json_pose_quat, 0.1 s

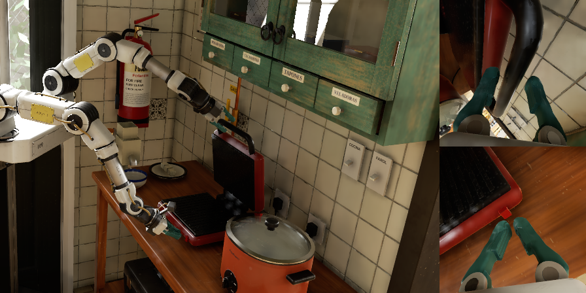R 646 -70 57, 69 42 -59, 45 -89 -10, 4. L 713 209 379, 70 35 -62, 45 46 77, 33. Camera 1090 -1547 959, -21 91 -35, 96 26 11
{"right": {"position": [0.646, -0.070, 0.057], "rotation": [0.147, -0.872, -0.189, -0.427], "gripper": 0.004}, "left": {"position": [0.713, 0.209, 0.379], "rotation": [0.266, 0.388, 0.813, 0.344], "gripper": 0.033}}

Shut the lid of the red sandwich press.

{"right": {"position": [0.628, -0.109, 0.087], "rotation": [0.181, -0.881, -0.142, -0.415], "gripper": 0.044}, "left": {"position": [0.726, 0.216, 0.366], "gripper": 0.019}}
